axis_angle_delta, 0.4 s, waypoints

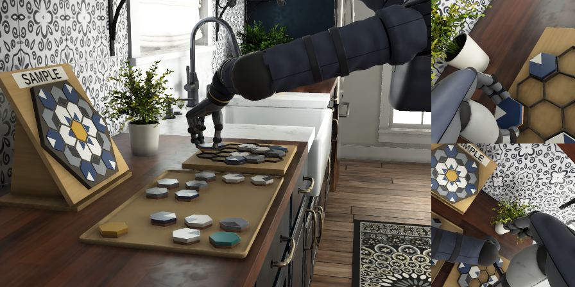R 440 34 1329, 0 0 -100, 100 0 0, 96, tips 15 -12 123, 21 106 124, 4 106 125, -13 107 122, -28 104 102. L 587 -61 966, -1 0 -100, -88 47 1, 41, tips 15 -18 124, 24 -74 125, 7 -74 125, -10 -42 56, -22 -42 51. Camera 148 1341 1283, 28 -94 -21, -96 -28 0

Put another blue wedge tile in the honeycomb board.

right position: 0.0 0.0 0.0
left position: 0.0 0.1 -0.7; rotation: -0.66 -0.75 -0.07 0.2; gripper: 2.7; thumb: 0.1 -1.2 -0.2; index: -0.1 0.6 -0.1; middle: 0.0 0.7 -0.2; ring: 0.0 0.0 0.1; little: 0.1 0.1 0.1
